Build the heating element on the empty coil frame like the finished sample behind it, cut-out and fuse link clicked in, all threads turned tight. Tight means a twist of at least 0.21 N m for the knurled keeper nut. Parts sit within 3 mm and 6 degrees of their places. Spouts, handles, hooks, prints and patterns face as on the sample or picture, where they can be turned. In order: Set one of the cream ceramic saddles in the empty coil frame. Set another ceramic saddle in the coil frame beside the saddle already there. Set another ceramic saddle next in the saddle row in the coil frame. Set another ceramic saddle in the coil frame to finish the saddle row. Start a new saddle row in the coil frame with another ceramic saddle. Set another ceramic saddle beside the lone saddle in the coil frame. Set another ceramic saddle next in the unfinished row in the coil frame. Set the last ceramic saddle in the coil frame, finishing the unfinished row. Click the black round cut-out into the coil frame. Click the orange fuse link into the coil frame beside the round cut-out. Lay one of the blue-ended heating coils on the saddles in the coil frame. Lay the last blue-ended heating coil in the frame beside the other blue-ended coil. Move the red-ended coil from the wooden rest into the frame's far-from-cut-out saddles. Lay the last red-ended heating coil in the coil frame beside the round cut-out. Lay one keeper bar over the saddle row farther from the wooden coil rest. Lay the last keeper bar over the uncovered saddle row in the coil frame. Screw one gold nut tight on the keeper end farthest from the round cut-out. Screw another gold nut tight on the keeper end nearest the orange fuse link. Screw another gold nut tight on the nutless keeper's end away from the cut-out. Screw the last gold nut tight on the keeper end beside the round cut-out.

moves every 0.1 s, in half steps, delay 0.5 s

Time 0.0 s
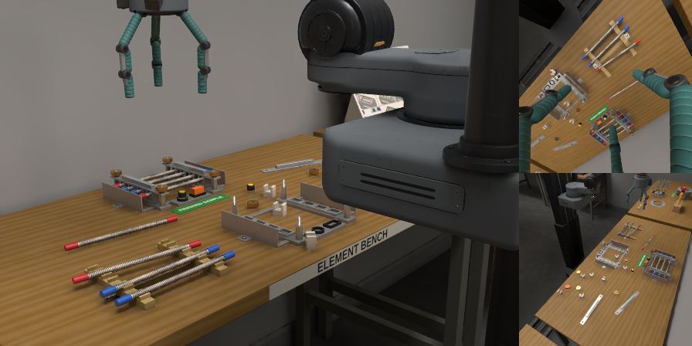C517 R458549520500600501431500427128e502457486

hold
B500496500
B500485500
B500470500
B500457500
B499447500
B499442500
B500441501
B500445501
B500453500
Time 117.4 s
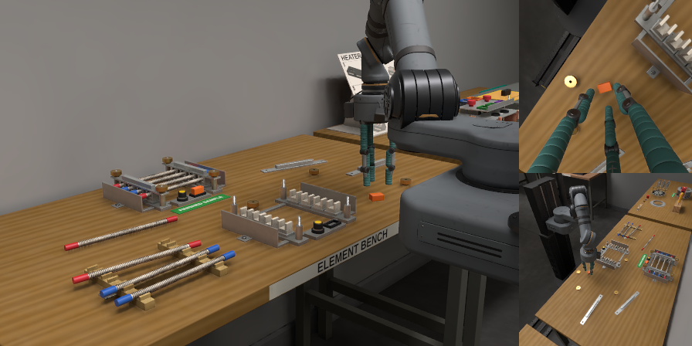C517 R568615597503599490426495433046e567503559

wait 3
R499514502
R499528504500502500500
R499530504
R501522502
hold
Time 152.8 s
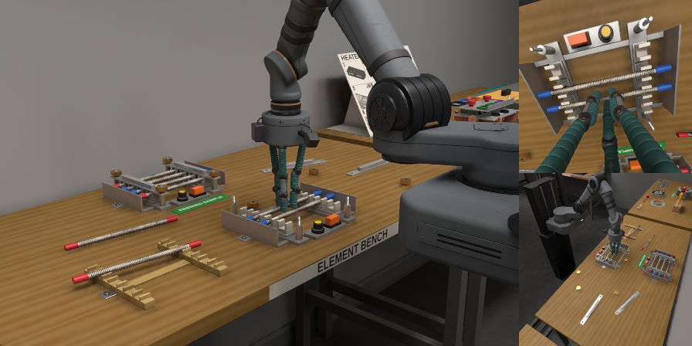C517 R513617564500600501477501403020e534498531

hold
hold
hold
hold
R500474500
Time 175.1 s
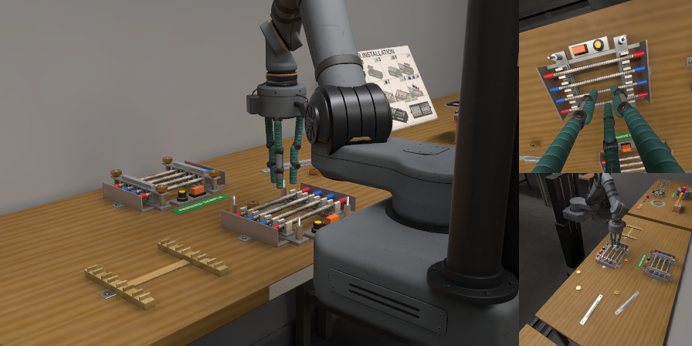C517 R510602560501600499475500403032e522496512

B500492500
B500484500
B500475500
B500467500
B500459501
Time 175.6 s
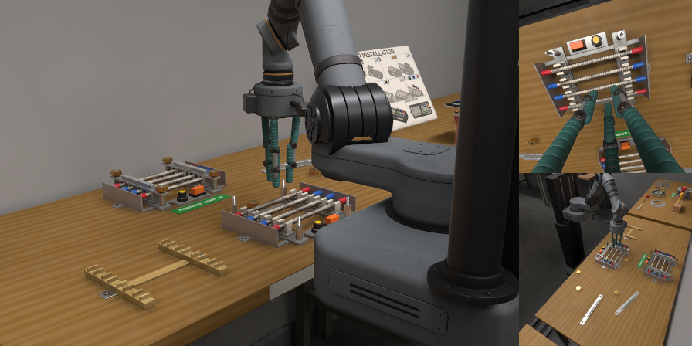C517 R510602561500600500475500403032e522496513

B500452501
B499447501
B499442500
B500437500
B500434501
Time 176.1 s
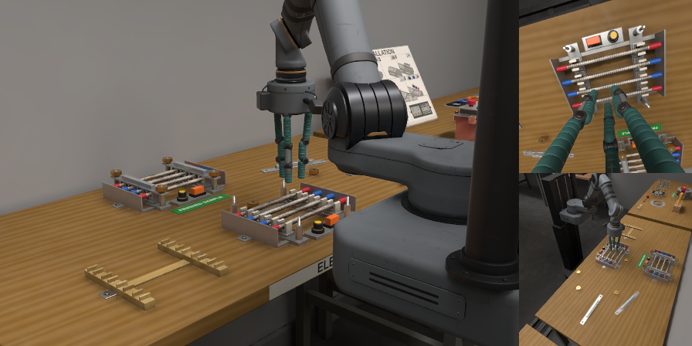C517 R520602571500600500475500403032e532496523

B499432501
B499431500
B500430500
B500431501
B499433501
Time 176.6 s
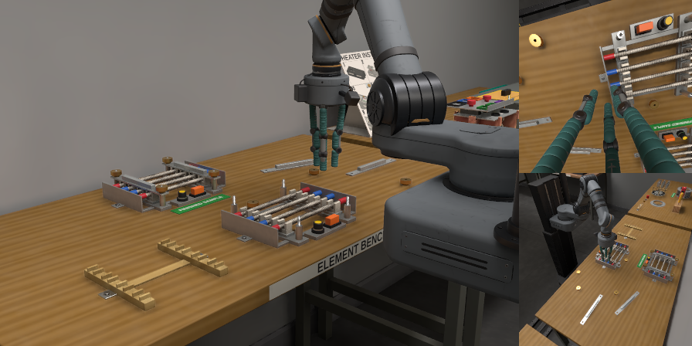C517 R542602595500600500475500403032e554496547

B499436501
B499440501
B499444500
B500450500
B500457500
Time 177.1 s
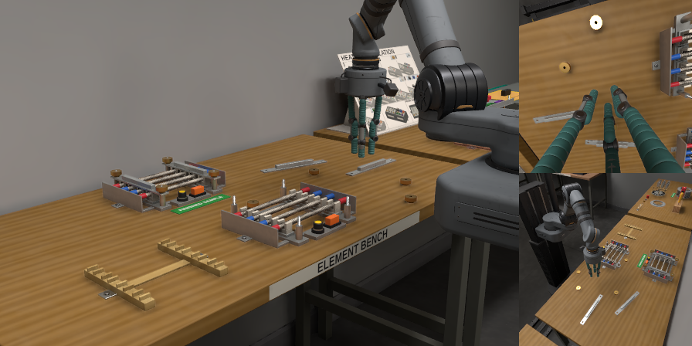C517 R568602622500600500476500403032e580496574

B499464501
B499472501
B500480500
B500488500
hold
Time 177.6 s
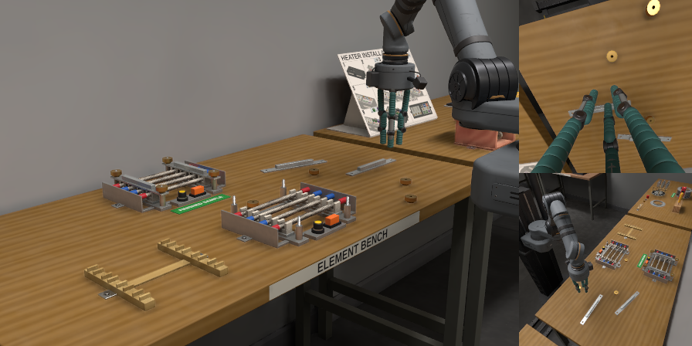C517 R589602643500600500476499403032e600496595

hold
hold
hold
hold
hold
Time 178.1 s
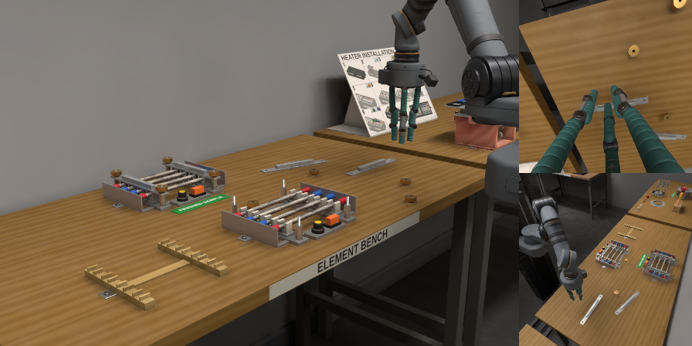C517 R595602650500600500476499403032e607496602

hold
R488512507
R472526518500502500500
R456540528
R447548535500502500500
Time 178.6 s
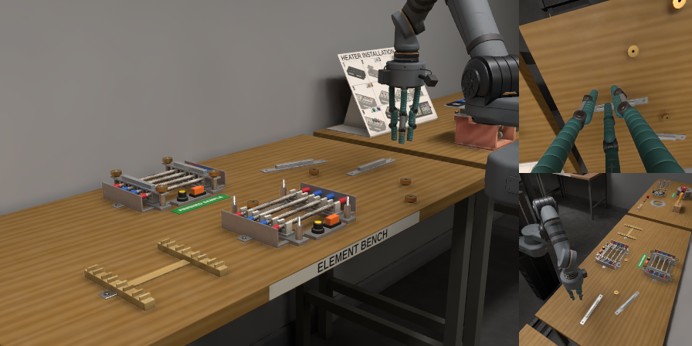C517 R595602650500600500476500403032e607496602

R449546532
R458538528502502501500
R472526520502502501500
R483516513
R491508506
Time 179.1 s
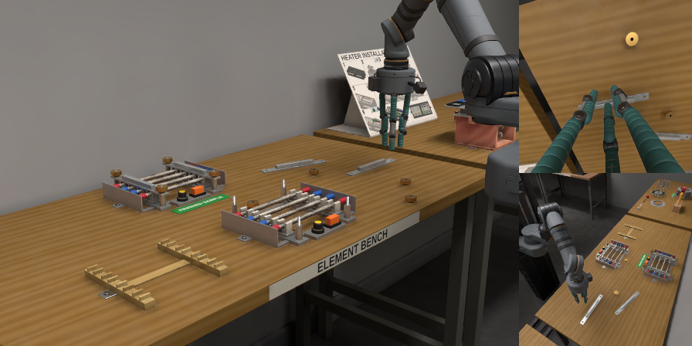C517 R586610655500600499475499403032e601504609

hold
hold
hold
hold
R497514503500500500503
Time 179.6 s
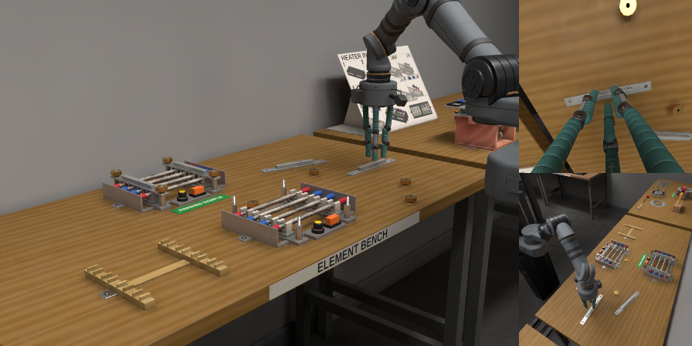C517 R579617660500600499474499404032e597511613

R495526503
R497528503
R498522501
hold
hold
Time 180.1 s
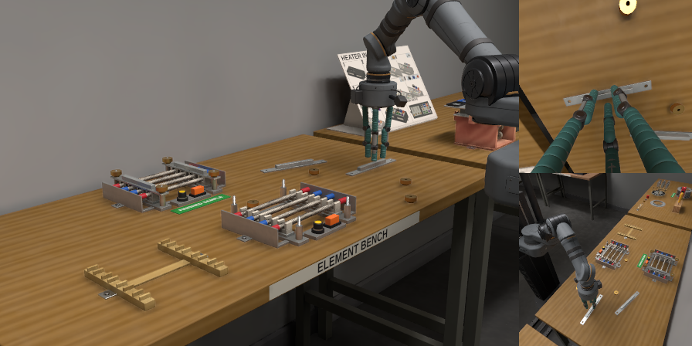C517 R579617660500600500474500404032e597512614

R500500500
hold
R500500500500500500465
hold
hold
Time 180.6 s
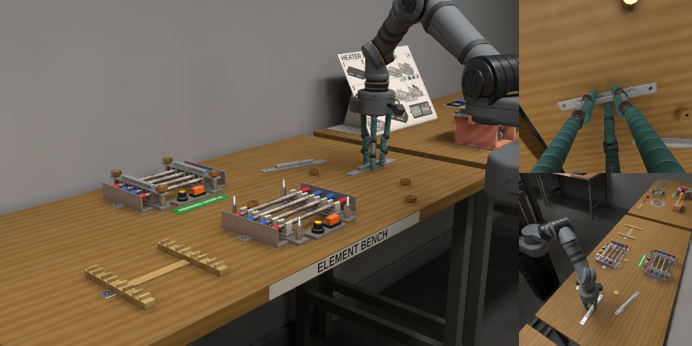C517 R578622660500600500474500404035e596515615

hold
hold
hold
hold
hold
hold
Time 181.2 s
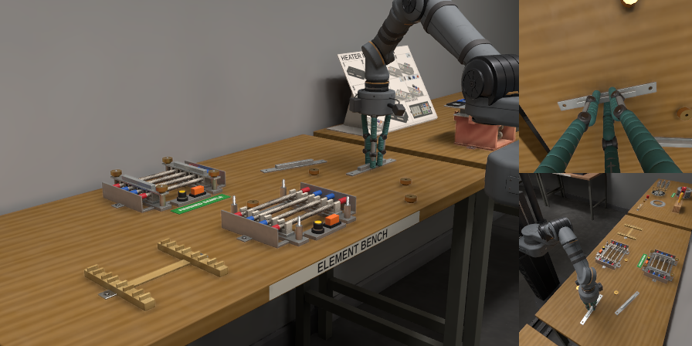C517 R578622660500600500474500404021e596514615

hold
R500476500
R500450500
R498422494500504500500
R491408484500510500500
R475428455499522498500
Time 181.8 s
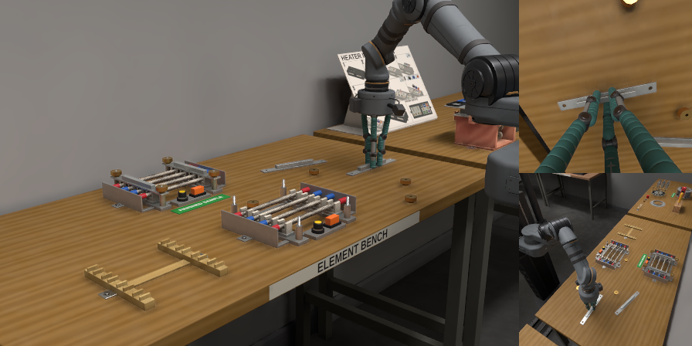C517 R578622660500600500474500404020e596515615

R458462426499536498500
R446486405499548498500
R441496396499554498500
R441500394500556500500
R439500394498556501500
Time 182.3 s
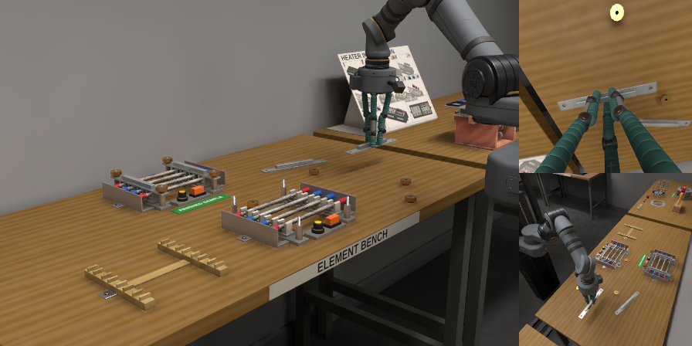C517 R576604656499600500465500406020e597504607

R438498392498554501500
R441500394500554500500
R441500394500556500500
R441498394498556501500
R439498394498556501500
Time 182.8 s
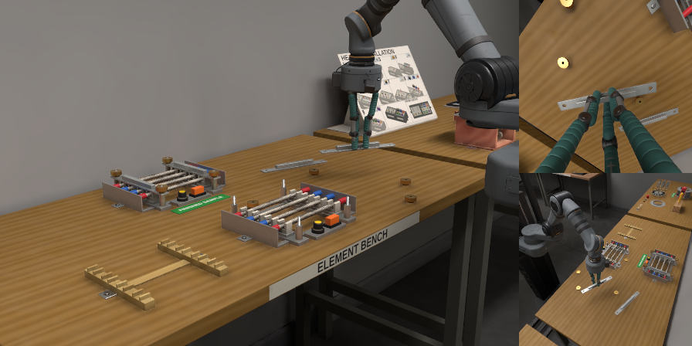C517 R560602628500600501425500434020e587496586

R441500394498556501500e467504424
R442500398500554500500e470506425
R445500403500550500500
R455506423500540500500
R469512444500530500500
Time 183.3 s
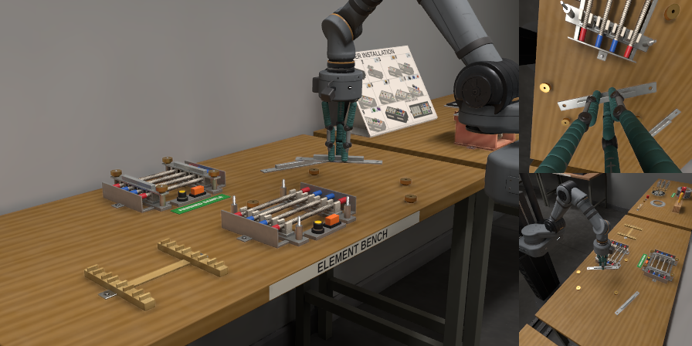C517 R543602599499600501402500480020e578494565

R484520471498516501500
R495522491
R501514502
R501504502501500502500
hold
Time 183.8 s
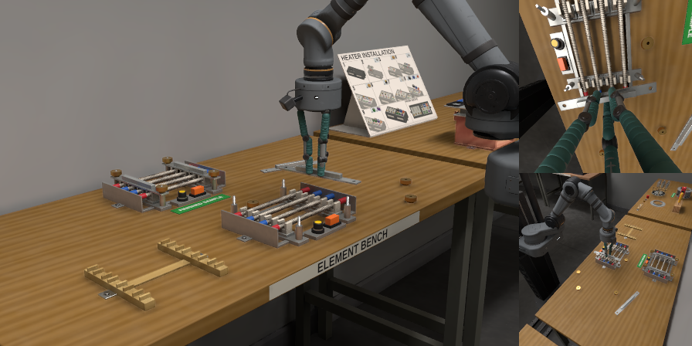C517 R530603576500600501402500521020e571496550

hold
hold
hold
R498504501503500497500
R496508499505502497500
